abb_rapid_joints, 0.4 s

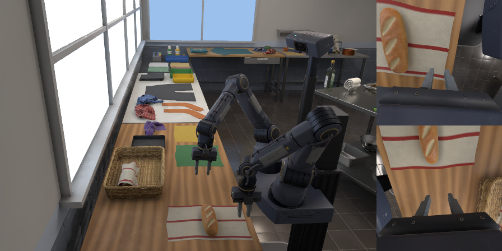R joints -31 41 9 90 -26 62 -37, 438 43 139, 5 1 -100, 100 0 5, 44. L joints 69 10 63 134 -41 46 -67, 290 274 78, 0 -1 -100, -100 0 0, 26. Torso joints 491. Base. Camera 613 1289 905, -8 -92 -39, -100 7 2
T_ROB_R: MoveAbsJ [-31.2,41.4,8.7,90.2,-26.5,61.7,-36.9], vmax, fine, tool0;
T_ROB_R: g_MoveTo 43.6;
T_ROB_L: MoveAbsJ [68.8,9.8,62.6,134.4,-40.7,46.5,-66.5], vmax, fine, tool0;
T_ROB_L: g_MoveTo 25.8;
Set_torso [490.8];
Set_base [0.0,0.0,0.0];

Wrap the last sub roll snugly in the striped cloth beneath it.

T_ROB_R: MoveAbsJ [-40.2,44.4,10.3,94.1,-25.2,59.2,-25.8], vmax, fine, tool0;
T_ROB_R: g_MoveTo 34.7;
T_ROB_L: MoveAbsJ [72.7,9.7,62.2,134.3,-41.3,45.1,-70.2], vmax, fine, tool0;
